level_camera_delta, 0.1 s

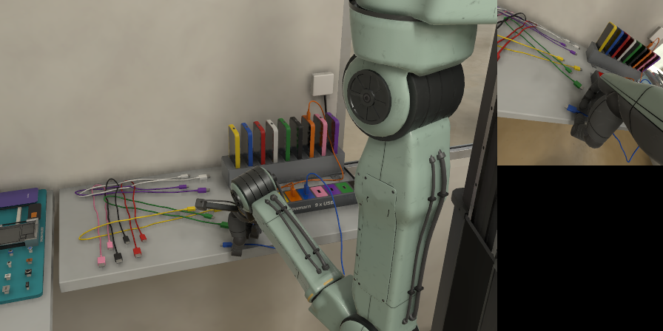R -31 766 1048, -12 99 1, 8 0 100, 4, tips 23 39 128, 24 72 130, 8 53 88, -13 48 79. Camera 1612, 0 47 88, 100 1 0

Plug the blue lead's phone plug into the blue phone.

R500501499500500500496t501516492i503485492m500500496r500500496
